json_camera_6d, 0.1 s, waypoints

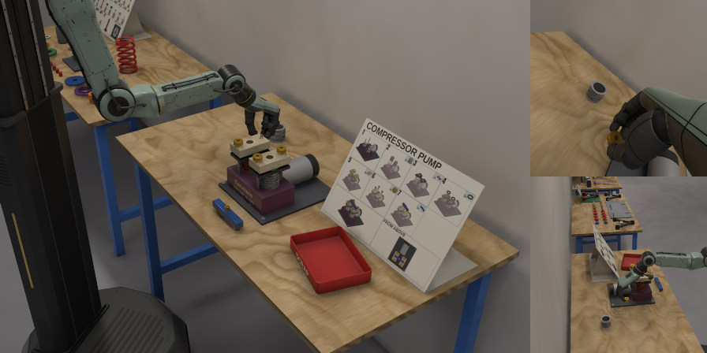R -14 -134 2072, 0 84 54, 80 -32 51, 18, tips 19 37 149, 31 74 150, 7 72 149, -14 52 68. Base. Camera 1103, -1 -84 -54
{"arm": {"position": [-0.014, -0.134, 2.072], "rotation": [-0.606, -0.428, 0.670, 0.795, -0.322, 0.513], "gripper": 0.018, "thumb": [0.019, 0.037, 0.149], "index": [0.031, 0.074, 0.150], "middle": [0.007, 0.072, 0.149], "ring": [-0.014, 0.052, 0.068]}, "base": [0.000, 0.000, 0.000]}

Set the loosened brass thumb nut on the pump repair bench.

{"arm": {"position": [-0.014, -0.115, 2.084], "rotation": [-0.528, -0.453, 0.718, 0.849, -0.288, 0.442], "gripper": 0.003, "thumb": [0.021, 0.056, 0.143], "index": [0.029, 0.063, 0.147], "middle": [0.008, 0.064, 0.145], "ring": [-0.014, 0.052, 0.068]}, "base": [-0.001, 0.000, 0.000]}
